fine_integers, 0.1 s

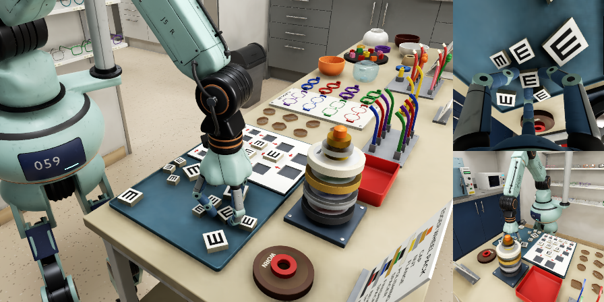R 469 234 22, -1 -1 -100, 63 77 -1, 35, tips 0 -26 146, 22 13 146, -21 12 146. Base. Camera 905 -59 485, -70 48 -52, 57 82 -2
46947,23428,2162,-10542,-29556,107,3453,0,-2609,14626,2203,1313,14631,-2088,1196,14595,0,0,0

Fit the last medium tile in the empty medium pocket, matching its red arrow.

46944,23429,2164,-10542,-29556,107,1893,0,-2103,14459,1460,874,14388,-1459,865,14378,-8,-20,0
